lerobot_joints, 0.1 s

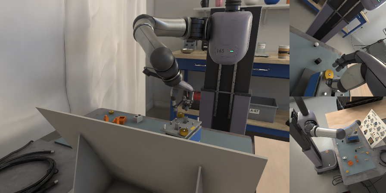R joints 95 36 66 81 133 83 66, 446 -92 888, 1 0 -100, -86 51 -1, 28, tips 12 19 104, 20 60 105, 5 59 106, -8 34 55. Torso joints 776. Base. Camera 1099 101 1146, -85 -43 -31, -45 89 0
{"j1.pos": 95.3, "j2.pos": 35.5, "j3.pos": 66.5, "j4.pos": 81.3, "j5.pos": 133.1, "j6.pos": 83.2, "j7.pos": 66.1, "grip.pos": 34, "thumb_x.pos": 12.2, "thumb_y.pos": 19.3, "thumb_z.pos": 104.2, "index_x.pos": 20.4, "index_y.pos": 59.8, "index_z.pos": 105.5, "middle_x.pos": 5.1, "middle_y.pos": 59.3, "middle_z.pos": 105.7, "ring_x.pos": -8.1, "ring_y.pos": 33.9, "ring_z.pos": 55.0, "t1.pos": 775.6, "forward.pos": 0.0, "left.pos": 0.0, "turn_left.pos": 0.0}

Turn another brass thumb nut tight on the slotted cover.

{"j1.pos": 95.3, "j2.pos": 26.1, "j3.pos": 65.6, "j4.pos": 76.3, "j5.pos": 125.9, "j6.pos": 97.0, "j7.pos": 42.8, "grip.pos": 34, "thumb_x.pos": 11.5, "thumb_y.pos": 19.2, "thumb_z.pos": 104.2, "index_x.pos": 20.7, "index_y.pos": 58.9, "index_z.pos": 105.4, "middle_x.pos": 5.0, "middle_y.pos": 59.4, "middle_z.pos": 105.7, "ring_x.pos": -8.1, "ring_y.pos": 33.8, "ring_z.pos": 54.7, "t1.pos": 775.6, "forward.pos": 0.1, "left.pos": 0.1, "turn_left.pos": 0.0}
